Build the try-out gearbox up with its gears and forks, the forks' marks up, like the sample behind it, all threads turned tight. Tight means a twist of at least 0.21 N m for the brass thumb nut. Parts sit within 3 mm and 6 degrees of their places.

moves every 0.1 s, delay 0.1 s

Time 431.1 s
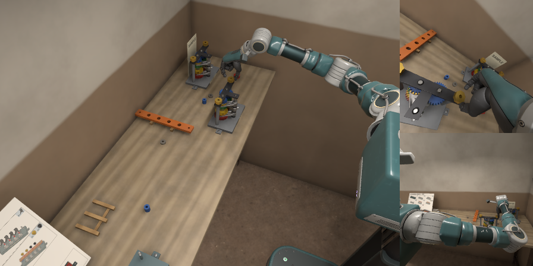C548 R530693504500600500414500551019t510521624i515569625m507543574r490540566l478539560e628660466

R487499486t507505500
R487499488t508507500
R504499487500499501500t506510499
R524500487500497500500t502508499
R529499495t498501500
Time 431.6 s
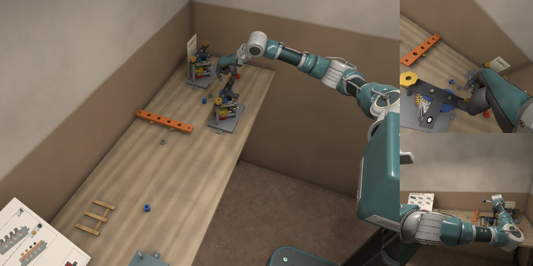C548 R526693497500600500414500550016t518525624i515569625m507543574r490540566l478539560e627662466

R519498505t497498500
R510499511
R511500514t499498500i499494499
R515500513i499491498
R514499512i499488498
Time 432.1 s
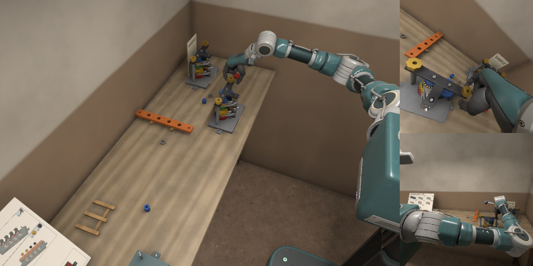C548 R534693499499600500412500548021t515525624i516578626m507543574r490540566l478539560e635658467

R496499511500499500500i500486498
R476499509500497500500i501491499
R473500500i500500501
R484500490501499500500i500504501
R494499486
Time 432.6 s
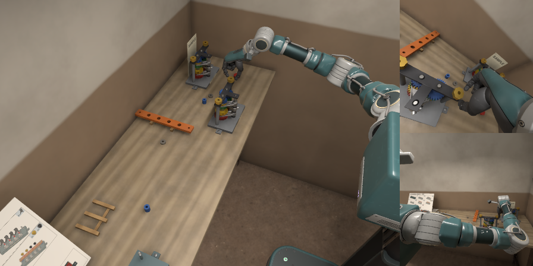C548 R531693505500600499411500546016t515523624i515565625m507543574r490540566l478539560e629661466

R494499485t505504500
R488499486t506505500
R487499487t507507500
R504500487500499500500t506510499e511496501
R525500488500497500500t503509499
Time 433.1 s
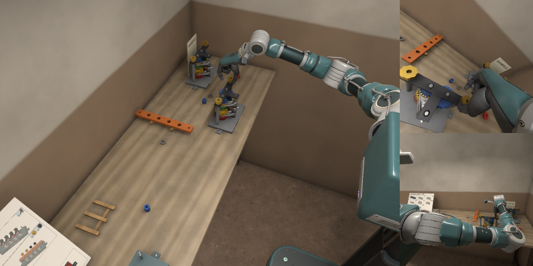C548 R526693499500600500411500546022t515519625i515569625m507543574r490540566l478539560e626662466

R529499497t499501500
R518498506t498498500
R509499512t497497500
R510500514i499494499
R514500514t499499500i499492499
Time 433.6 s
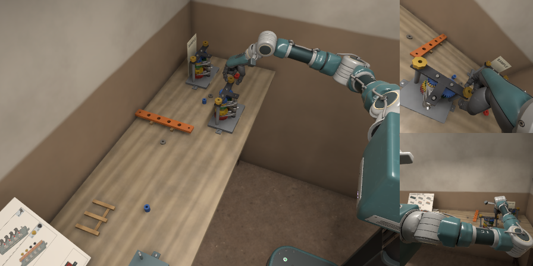C548 R533693498499600500409499542019t516525624i516576626m507543574r490540566l478539560e635658467

R513500512i499488498
R495499510500499500500i500487498
R475499508500497500500i501491498
R473500498i500501500
R485500489i500504501
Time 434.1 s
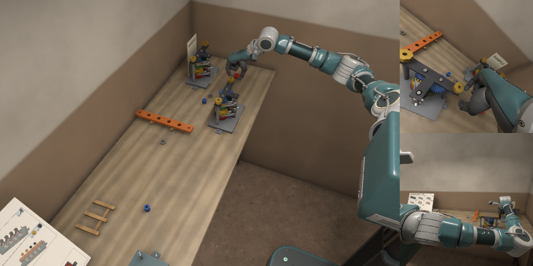C548 R534693505499600500409499542015t515524624i515565624m507543574r490540566l478539560e631659466

R496498485501500500500
R495499484t505504500
R489499485t507505500
R488499486t508507500
R505500487500498501500t506510499
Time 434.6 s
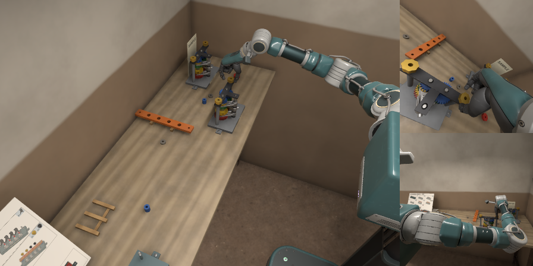C548 R528693500500600500409500541023t512518625i515569625m507543574r490540566l478539560e627661466

R525500490500497500500t502508499
R529499499500498500500t499500500
R518498507t498498500
R509500512t497497500
R509500515i499494499
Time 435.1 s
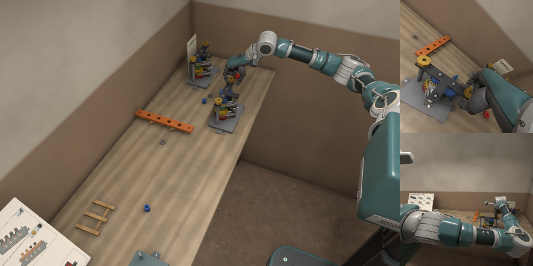C548 R534693497499600500407499537018t517526624i516574626m507543574r490540566l478539560e635659466

R513500515i499491499
R515499512i499488498
R510499505i500486498
R503499499
Ri500501500
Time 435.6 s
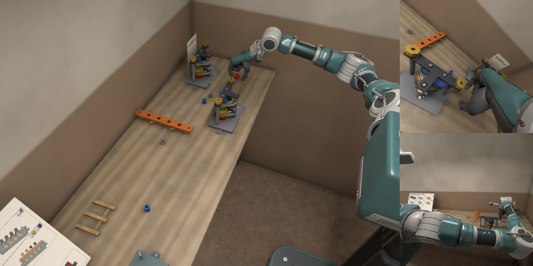C548 R539693504500600500407500538016t515524624i515567625m507543574r490540566l478539560e638657467

R499500499i500504501
hold
hold
R485499503500498500500i500501500
R471499505500496500500
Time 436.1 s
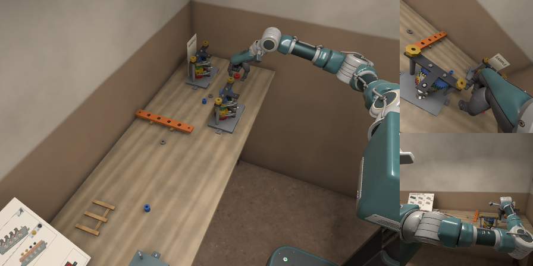C548 R539694504500600500407500538017t515524624i515569625m507543574r490540566l478539560e638657467

R473500497
R488499488
R496498484t502502500
R495499483t506504500
R489499484t507505500
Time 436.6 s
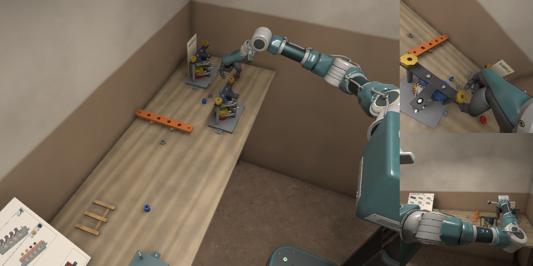C548 R530694502500600500406500534021t510520624i515569625m507543574r490540566l478539560e628661466

R489499486t507508500
R506499488500499501500t505510499
R526500491500497500500
R529499500t499500500
R517498508t498497500e513491502
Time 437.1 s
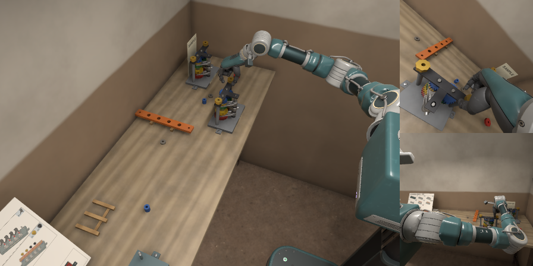C548 R530694496500600500405500532014t518527624i515569625m507543574r490540566l478539560e632660466

R508499513t497497500
R508499516i498495499
R512500516501501500500i499492499
R511500514501500500500i499488499
R494499509500499500500i501487498
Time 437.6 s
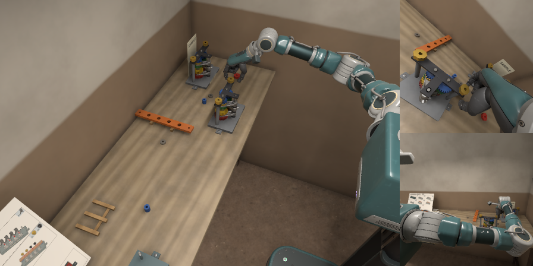C548 R536694502500600500405500531021t515525624i514577626m507543574r490540566l478539560e636657467

R474499504500497500500i501492499
R473500495i500501500
R486500487i500504501
R497498484t501501500
R496498483t505503500
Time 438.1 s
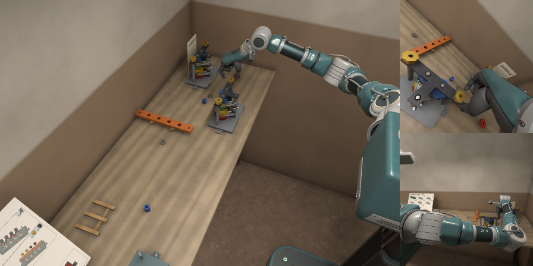C548 R529694504500600500404500529019t510521624i515567625m507543574r490540566l478539560e628660466

R490498484t507505500
R489499485t508507500
R507500488500498500500t506510499
R526500493500497500500t502508499
R529499502t498500500
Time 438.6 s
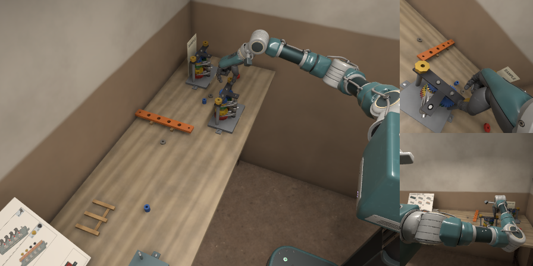C548 R527694496500600500404500528016t518525624i515569625m507543574r490540566l478539560e628661466

R516498509500499501500
R507500513
R507500516t499498500i499494499
R511500516t499499500i499492499
R510499514i499489498
